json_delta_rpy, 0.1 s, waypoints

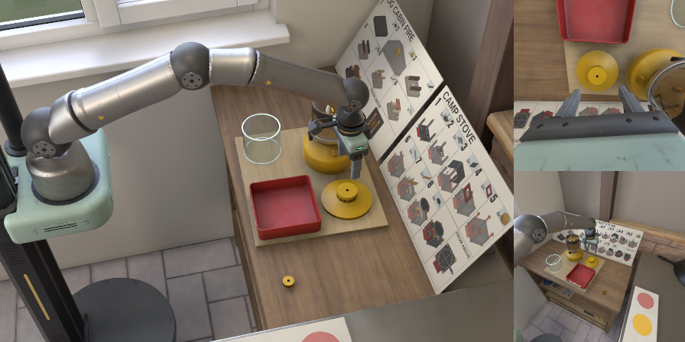R 727 -99 951, 2 0 -100, -10 100 0, 72. Base. Camera 329 -1199 2209, 10 66 -74, 98 -20 -5

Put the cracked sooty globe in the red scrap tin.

{"arm": {"position": {"x": 2.4, "y": 6.3, "z": 31.9}, "rotation": {"roll": 0.0, "pitch": 1.2, "yaw": 0.0}}, "base": {"forward": 0.0, "left": -0.7, "turn_left": 0.0}}
